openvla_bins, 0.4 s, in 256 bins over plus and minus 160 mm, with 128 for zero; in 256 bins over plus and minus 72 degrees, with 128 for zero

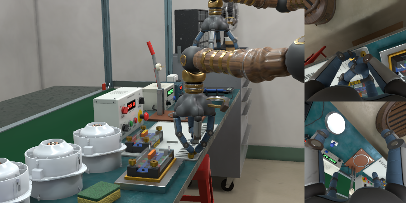R 299 -226 1976, 3 98 18, -32 18 -93, 195, tips 0 -110 179, 109 0 179, 0 109 179, -109 0 179. L 136 148 1333, 3 98 18, 10 18 -98, 0, tips 0 -16 154, 10 0 179, 0 24 112, -10 0 179. Base. Camera 426, -3 -98 -18

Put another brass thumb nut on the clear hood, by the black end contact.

128 128 128 128 128 128 255 128 128 128 128 128 128 128 128 128 128 128 128 127 127 134 128 128 128 0 128 129 130 128 128 128 128 128 128 128 128 128 128 128 128
